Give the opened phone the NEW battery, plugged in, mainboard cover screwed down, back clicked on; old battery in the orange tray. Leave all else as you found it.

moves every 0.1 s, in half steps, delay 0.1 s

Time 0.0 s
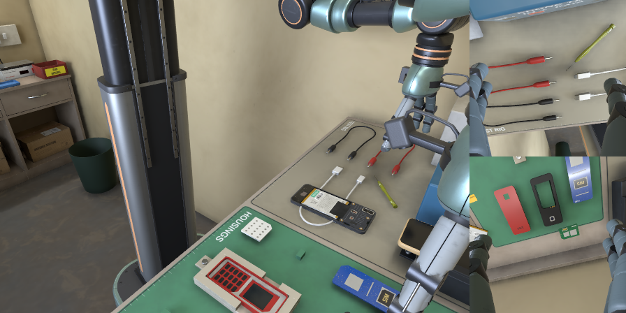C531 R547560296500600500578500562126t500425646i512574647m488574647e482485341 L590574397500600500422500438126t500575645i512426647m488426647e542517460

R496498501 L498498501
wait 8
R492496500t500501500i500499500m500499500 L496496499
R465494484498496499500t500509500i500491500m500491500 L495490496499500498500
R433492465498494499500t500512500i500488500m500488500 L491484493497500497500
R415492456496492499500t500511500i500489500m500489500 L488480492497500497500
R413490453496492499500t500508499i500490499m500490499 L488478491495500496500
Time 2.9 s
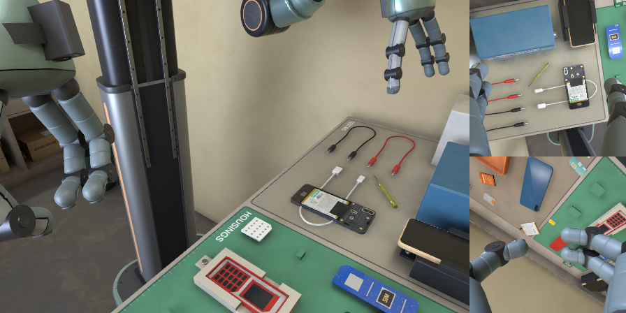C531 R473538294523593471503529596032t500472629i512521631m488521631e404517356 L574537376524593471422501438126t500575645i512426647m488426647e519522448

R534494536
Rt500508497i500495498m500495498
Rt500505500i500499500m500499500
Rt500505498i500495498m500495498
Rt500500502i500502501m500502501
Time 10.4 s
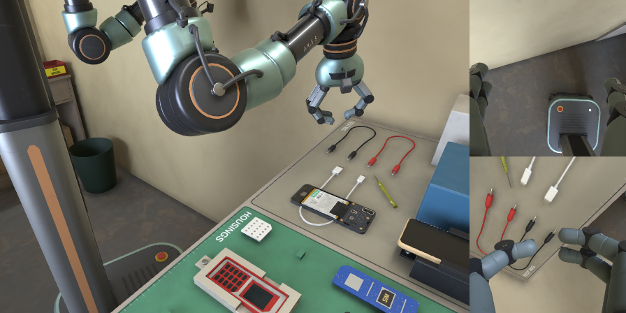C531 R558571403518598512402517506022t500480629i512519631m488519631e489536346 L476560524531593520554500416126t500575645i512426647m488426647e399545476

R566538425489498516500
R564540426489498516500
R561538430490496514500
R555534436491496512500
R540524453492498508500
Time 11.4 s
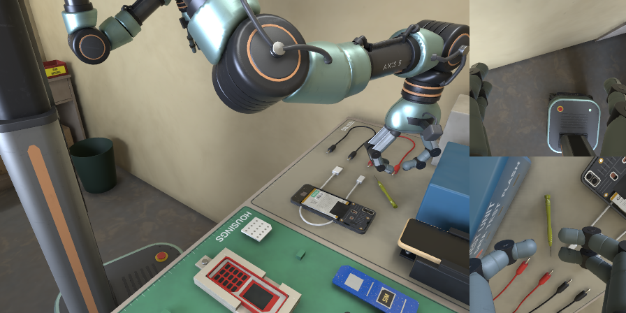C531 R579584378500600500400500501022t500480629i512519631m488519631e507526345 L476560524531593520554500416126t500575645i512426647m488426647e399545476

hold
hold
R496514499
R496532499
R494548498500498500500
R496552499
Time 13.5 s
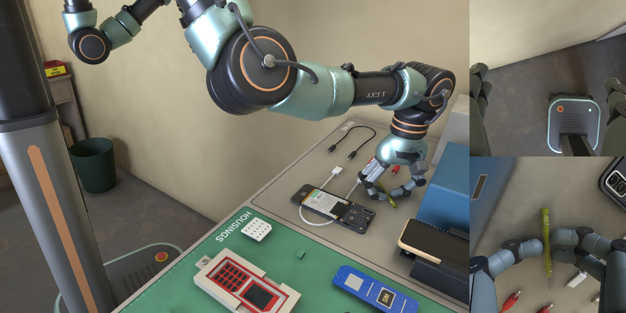C531 R579601377500600500400500500008t500486629i512512631m488512631e505530350 L476560524531593520554500416126t500575645i512426647m488426647e399545476

Rt500504500i500495500m500495500
Rt500504500i500495500m500495500
Rt500501500i500496500m500498500
Rt500500499i500499499m500499499
Rt500502498i500498498m500498498
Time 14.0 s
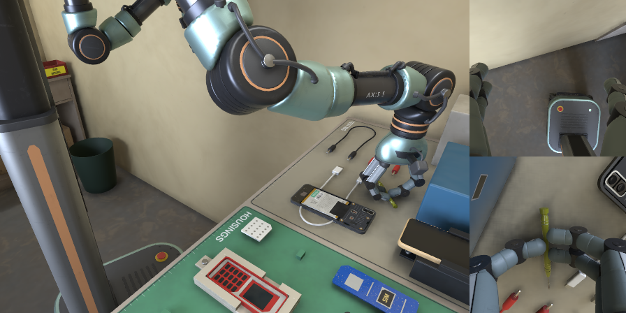C531 R579600377500600500400500500001t500489630i512507631m488507631e505530350 L476560524531593520554500416126t500575645i512426647m488426647e399545476

Ri500499498
Rt500504498i500498499m500497499
hold
Rt500503499
hold
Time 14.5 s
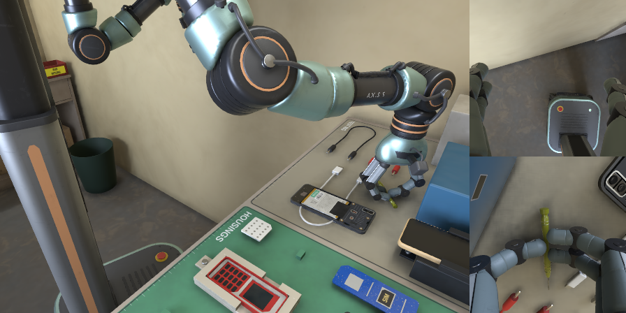C531 R579601377500600500400500500000t500490629i512507630m488507630e505530350 L476560524531593520554500416126t500575645i512426647m488426647e399545476

Ri500497499
hold
R498494499
R498486499
R498464499
R498434499t500504498m500496498
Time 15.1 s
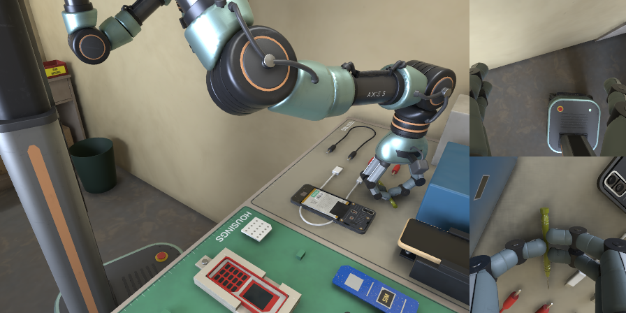C531 R579600377500600500400500501000t500490629i512507630m488507631e505529350 L476560524531593520554500416126t500575645i512426647m488426647e399545476

R501406498i500497498
R501390498t500505498i500496498
R499394502504506499500t500505497m500495497
R498416508509516498500
R500452515514528495500t500506496i500494497m500494496
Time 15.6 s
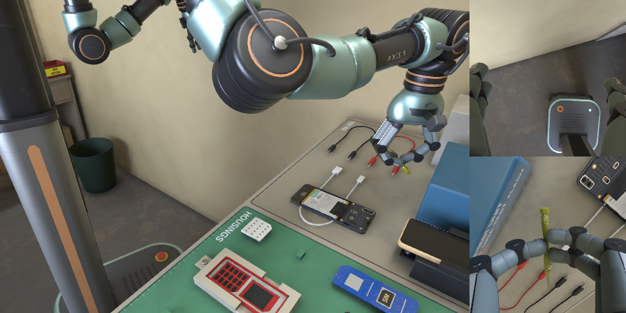C531 R579577377501600501400501502000t500490629i512507631m488507631e507524341 L476560524531593520554500416126t500575645i512426647m488426647e399545476

R500486523520538495500
R500512531527548493500
R499526535529554491500t500508495i500493496m500493495
R497530534531556492500
R495528532530556496500
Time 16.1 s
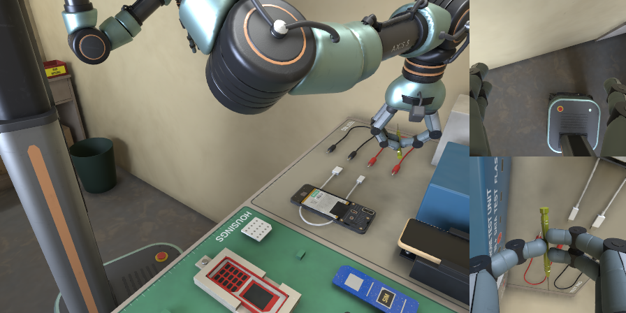C531 R580575384509598518407502538000t500490629i512506631m488507631e505521334 L476560524531593520554500416126t500575645i512426647m488426647e399545476

R494524529532556498500t500509494i500492495m500491495
R494520529535554501500
R493514527536552504500
R491510525538552506500t500511493i500491494m500490494
R488508522538552506500
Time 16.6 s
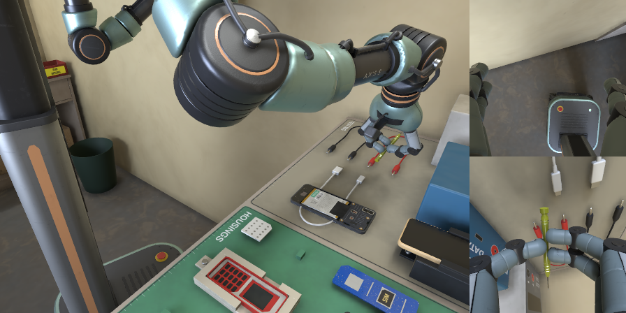C531 R579581392523590537436485575000t500490629i512506631m488507631e498522329 L476560524531593520554500416126t500575645i512426647m488426647e399545476

R488504520539552509500
R487502517540550511500t500512492i500490494m500489493
R488500515542548512500
R487498511542548514500
R488494507541546516500t500513491i500489493m500488492
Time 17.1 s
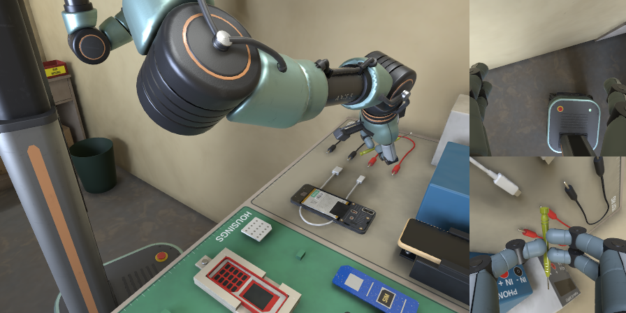C531 R577582397537576553476452585000t500490630i512506631m488507631e490522324 L476560524531593520554500416126t500575645i512426647m488426647e399545476

R486490505543544516500
R486488505545542517500t500514490i500488492m500487491
R487490503545542519500
R487490503543542518500
R487492503536534514500t500515489i500487491m500486490
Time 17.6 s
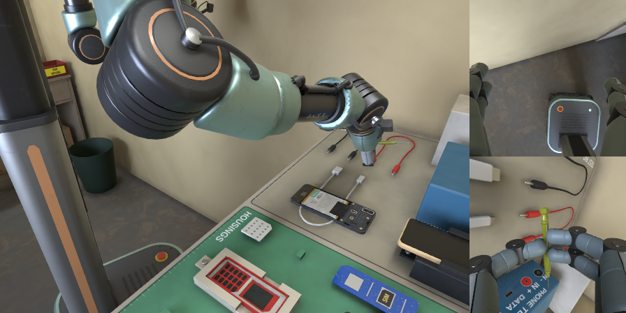C531 R575580399550560562516423561000t500490630i512506631m488507631e483521319 L476560524531593520554500416126t500575645i512426647m488426647e399545476

R489492501525522509500
R494494500515512504500t500516488i500486491m500485490
R498496501506506502500
hold
Rt500518487i500485490m500484489
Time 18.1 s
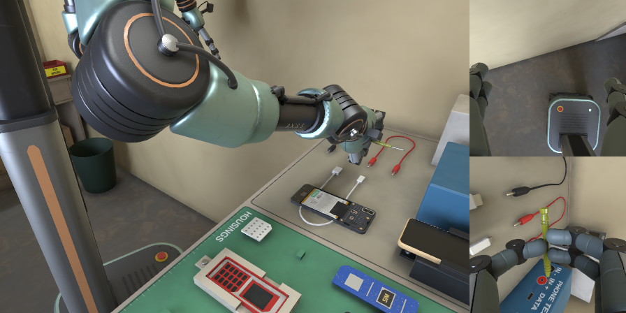C531 R573579399558552563533414540000t500490630i512506631m488507631e479521318 L476560524531593520554500416126t500575645i512426647m488426647e399545476

hold
hold
R496478499t500518486i500484489m500483488
R498460499
R498450499
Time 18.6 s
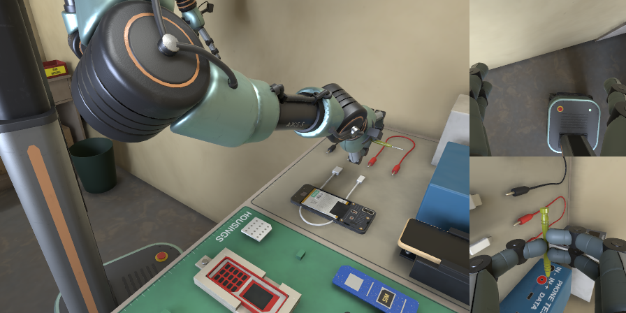C531 R573577399558552563533414540000t500490630i512506631m488507631e479520317 L476560524531593520554500416126t500575645i512426647m488426647e399545476

R498452499
R498468501
hold
hold
hold
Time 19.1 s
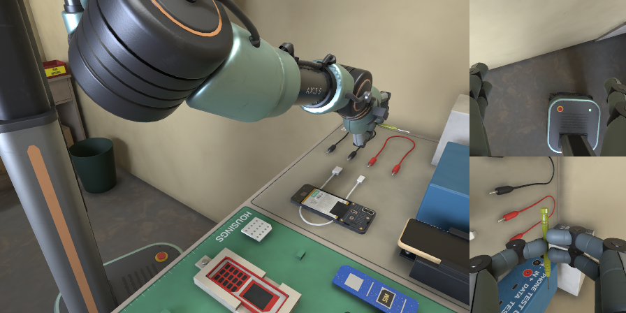C531 R573569399558552563533414540000t500490630i512506631m488507631e484512312 L476560524531593520554500416126t500575645i512426647m488426647e399545476

hold
R496478499
R498458499
R498448499
R498452499
R496468501
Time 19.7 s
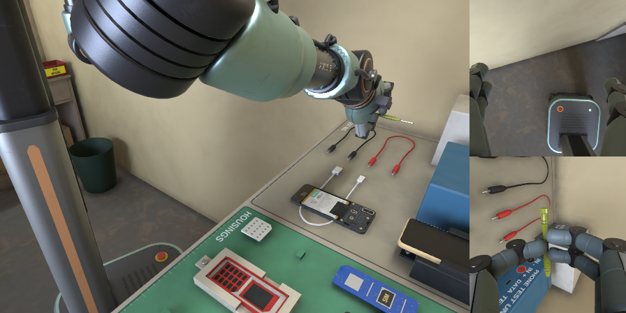C531 R573563399558552563533414540000t500490630i512506631m488507631e489504308 L476560524531593520554500416126t500575645i512426647m488426647e399545476

hold
R498496501
hold
hold
hold
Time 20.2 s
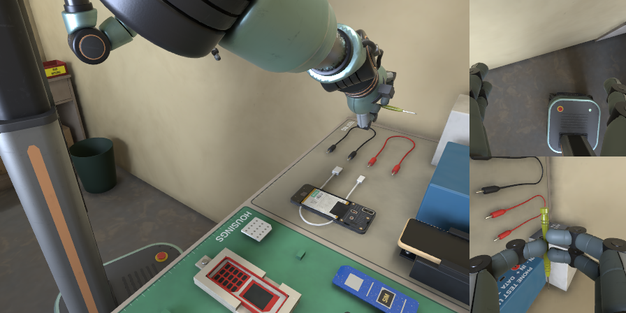C531 R573559399558552563533414540000t500490630i512506631m488507631e492498306 L476560524531593520554500416126t500575645i512426647m488426647e399545476

R491498502505500504500
R479502509519504514500
R463506515539510525500
R453506514555516534500
R455498506564522538500
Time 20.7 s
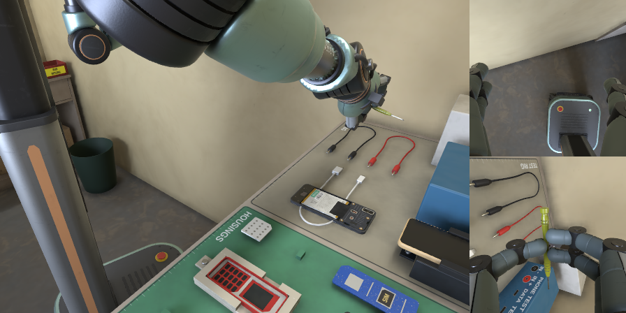C531 R569560402555546570545413522000t500490630i512506631m488507631e490499306 L476560524531593520554500416126t500575645i512426647m488426647e399545476

R462492496570528540500
R473488486563530534500
R482490481553528527500
R491492481536520518500
R495494488519510507500
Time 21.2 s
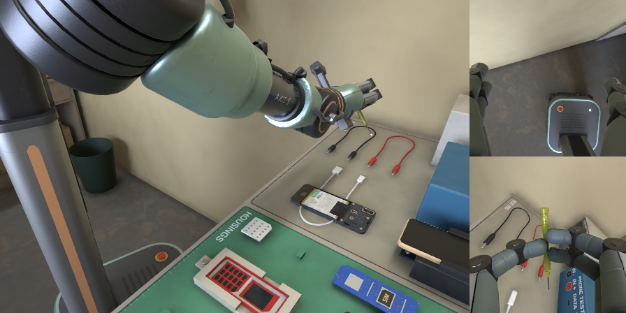C531 R562558399562523575567434465000t500490630i512506631m488507631e480504305 L476560524531593520554500416126t500575645i512426647m488426647e399545476

hold
hold
hold
R498498501
R499500498502502501500
R500504484509506505500
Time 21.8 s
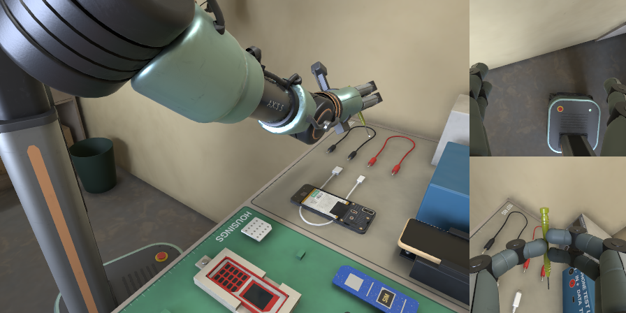C531 R562558398564521574567437460000t500490630i512506631m488507631e478505305 L476560524531593520554500416126t500575645i512426647m488426647e399545476

R503512466518510509500
R507520444531516517500
R509528430540522521500
R504530426544522522500
R494532430546518523500
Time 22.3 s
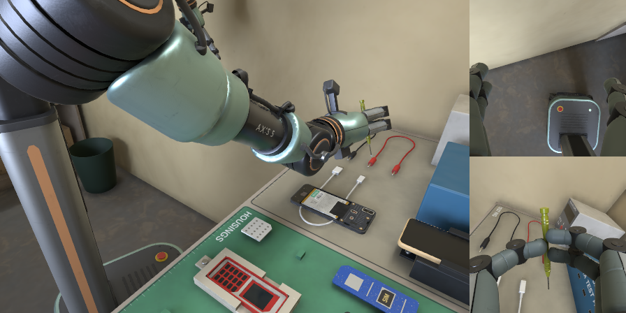C531 R564563386571512569567458439000t500490630i512506631m488507631e474506305 L476560524531593520554500416126t500575645i512426647m488426647e399545476

R483534433546514523500
R479532440544510522500
R479524455535508518500
R485514471524504511500
R491506487511502505500
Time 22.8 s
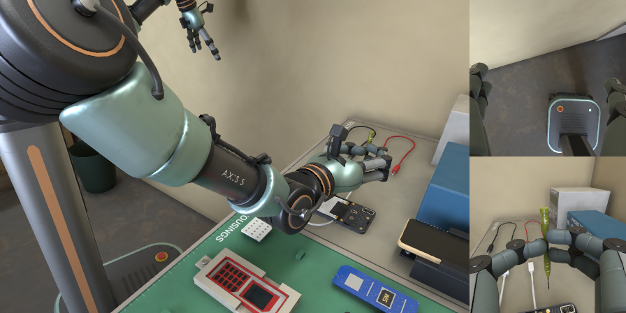C531 R560570371577502564564496424000t500490630i512506631m488507631e467512308 L476560524531593520554500416126t500575645i512426647m488426647e399545476

hold
hold
hold
R498500501500528500500
R496502501500554500500
R493504504500568500500
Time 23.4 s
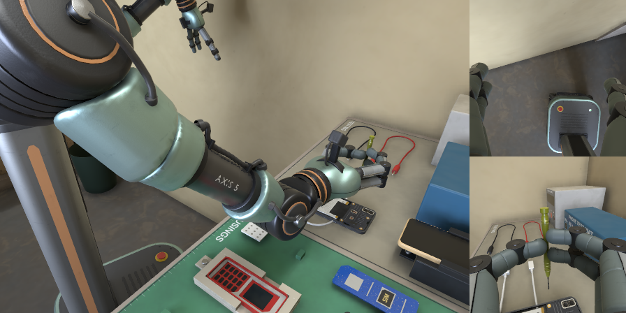C531 R560571369581501559559499419000t500490630i512506631m488507631e464514309 L476560524531593521554500416126t500575645i512426647m488426647e399545476

R493506504498572499500
R495510503498578499500
R498516501500586500500
R499520504499588502500
R498524506499582502500
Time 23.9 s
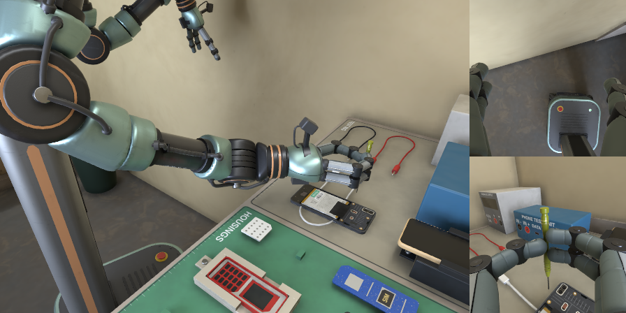C531 R560574368600500495495500400000t500490630i512506631m488507631e445532333 L476560524531593521554500416126t500575645i512426647m488426647e399545476

R497524503499564502500
R498516501499534502500
R499508498
hold
hold
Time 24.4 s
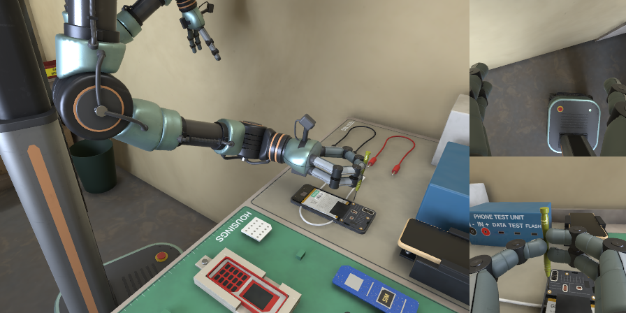C531 R559579368588502452452499412000t500490630i512506631m488507631e448542358 L476560524531593520554500416126t500575645i512426647m488426647e399545476

hold
hold
hold
R500498500
hold
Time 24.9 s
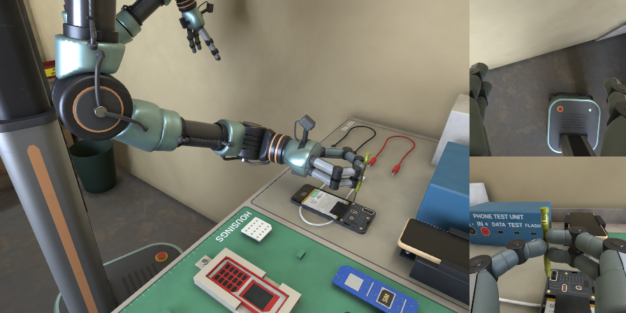C531 R560579368588502453453499412000t500490630i512506631m488507631e448542358 L476560524531593520554500416126t500575645i512426647m488426647e399545476

Ri500484488m500483486
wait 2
R498502499
R498504499
R498504499
R498502499
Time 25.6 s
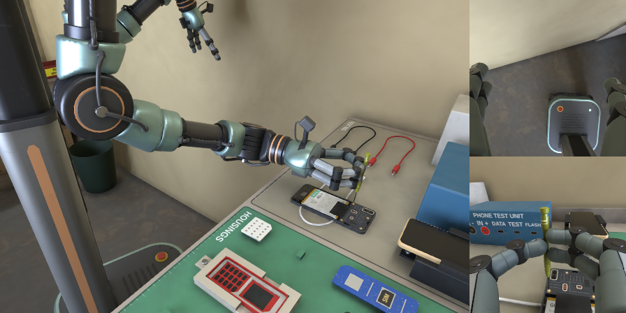C531 R560580368588502453453499412000t500490630i512506631m488507631e448542358 L476560524531593520554500416126t500575645i512426647m488426647e399545476

R498504499
R498506499
hold
hold
R499506498501500502500
